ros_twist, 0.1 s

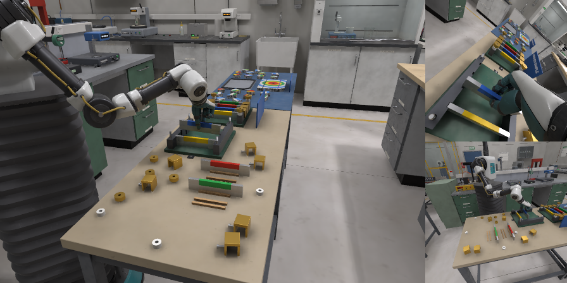R 556 -181 936, -2 6 -100, 71 71 3, 5, tips 15 36 124, 23 56 126, 6 56 125, -10 42 56, -22 42 51. Base. Camera 90 -1168 1381, 42 80 -43, 88 -47 -1

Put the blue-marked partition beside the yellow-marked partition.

twist: {linear: {x: 0.006, y: 0.000, z: -0.013}, angular: {x: 0.00, y: 0.00, z: 0.00}}
gripper: {position: 0.000}
thumb: {thumb_x: 0.000, thumb_y: 0.000, thumb_z: 0.000}
index: {index_x: 0.000, index_y: 0.000, index_z: 0.000}
middle: {middle_x: 0.000, middle_y: 0.000, middle_z: 0.000}
ring: {ring_x: 0.000, ring_y: 0.000, ring_z: 0.000}
little: {little_x: 0.000, little_y: 0.000, little_z: 0.000}
cmd_vel: {linear: {x: 0.000, y: 0.000}, angular: {z: 0.00}}
